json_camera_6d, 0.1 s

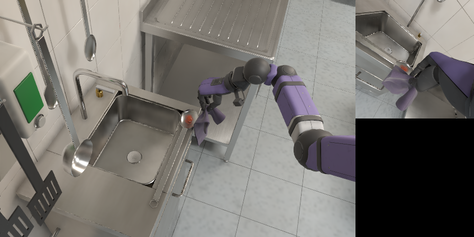R 94 -37 1109, -9 61 78, -93 -34 15, 0, tips 15 39 122, 22 53 121, 4 52 124, -12 48 120, -28 50 106. Base. Camera 1819, 8 -62 -78
{"arm": {"position": [0.094, -0.037, 1.109], "rotation": [-0.359, 0.713, -0.602, -0.929, -0.338, 0.153], "gripper": 0.000, "thumb": [0.015, 0.039, 0.122], "index": [0.022, 0.053, 0.121], "middle": [0.004, 0.052, 0.124], "ring": [-0.012, 0.048, 0.120], "little": [-0.028, 0.050, 0.106]}, "base": [0.000, 0.000, 0.000]}

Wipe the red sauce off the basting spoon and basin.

{"arm": {"position": [0.093, -0.037, 1.112], "rotation": [-0.325, 0.719, -0.615, -0.942, -0.305, 0.141], "gripper": 0.000, "thumb": [0.022, 0.082, 0.093], "index": [0.019, 0.027, 0.107], "middle": [0.005, 0.035, 0.115], "ring": [-0.012, 0.048, 0.120], "little": [-0.028, 0.049, 0.106]}, "base": [0.000, 0.000, 0.000]}
